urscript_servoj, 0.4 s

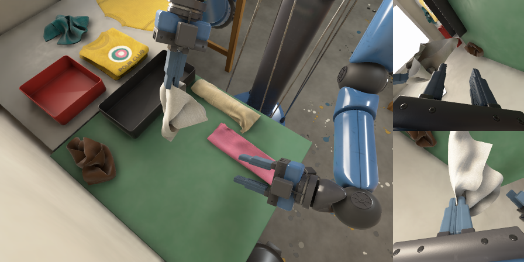R joints -19 18 127 -3 -108 -32, 550 -63 1143, 59 15 -79, -65 68 -35, 3. L joints 17 18 77 71 -99 -48, 560 146 997, 15 -93 -33, 73 33 -60, 43. Torso joints 748. Base. Camera 763 158 1503, -38 -28 -88, -60 80 1
servoj([-0.3358, 0.3200, 2.2219, -0.0522, -1.8912, -0.5661]) # right
rq_move(247) # right
servoj([0.3009, 0.3138, 1.3505, 1.2438, -1.7315, -0.8385]) # left
rq_move(138) # left
set_torso([0.748])
set_base([0.000, 0.000, 0.0000])

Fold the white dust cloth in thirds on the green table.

servoj([-0.3022, 0.3012, 2.2302, 0.0031, -1.8680, -0.3108]) # right
rq_move(243) # right
servoj([0.2956, 0.3091, 1.3592, 1.3116, -1.7181, -0.5402]) # left
set_base([0.000, 0.000, 0.0001])
